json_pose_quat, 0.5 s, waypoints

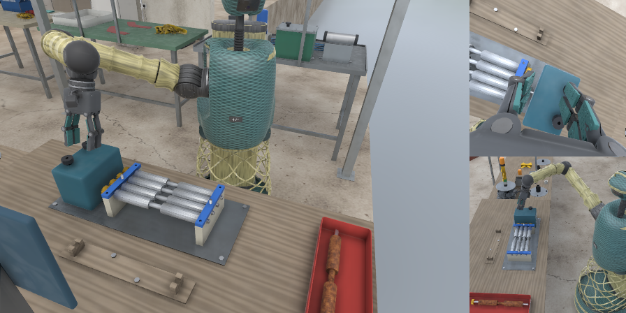R 669 -441 223, 30 -10 -95, -22 -97 3, 57. Base. Camera 1387 -12 703, -81 1 -58, -1 100 4
{"arm": {"position": [0.669, -0.441, 0.223], "rotation": [0.033, 0.981, -0.108, 0.158], "gripper": 0.057}, "base": [0.000, 0.000, 0.000]}

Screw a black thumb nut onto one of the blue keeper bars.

{"arm": {"position": [0.664, -0.510, 0.200], "rotation": [0.003, 0.997, -0.074, -0.003], "gripper": 0.061}}
